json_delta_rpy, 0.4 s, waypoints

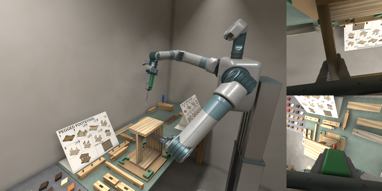R 614 -112 483, 8 36 -93, -25 -90 -37, 42. L 534 26 150, 94 -35 1, 35 94 0, 18. Base. Camera 305 1106 823, 27 -91 -31, -96 -28 1

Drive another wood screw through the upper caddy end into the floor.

{"right": {"position": {"x": -75.2, "y": 132.1, "z": 7.3}, "rotation": {"roll": -17.8, "pitch": 4.1, "yaw": -4.5}, "grip": 0.25}, "left": {"position": {"x": -0.2, "y": 0.7, "z": -0.3}, "rotation": {"roll": 0.1, "pitch": 0.4, "yaw": -0.2}, "grip": 0.00}, "base": {"forward": 0.1, "left": -0.1, "turn_left": 0.0}}
